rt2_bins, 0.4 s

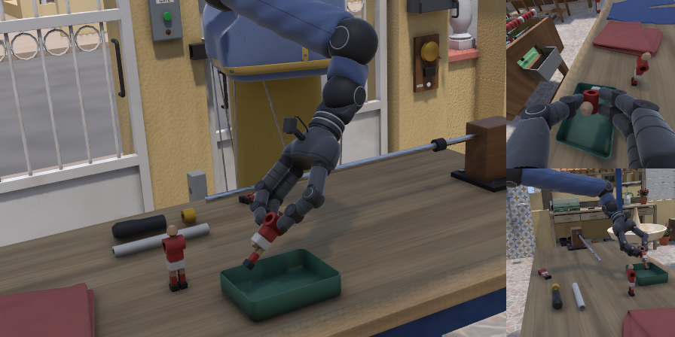R 1169 -189 928, 51 -57 -64, -83 -53 -18, 20, tips 0 -21 175, 15 22 177, -15 22 177. Camera 2247 -328 1378, -95 9 -31, 12 99 -7

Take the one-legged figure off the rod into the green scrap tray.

0 138 143 125 112 122 128 245 128 128 128 128 128 128 128 128 128
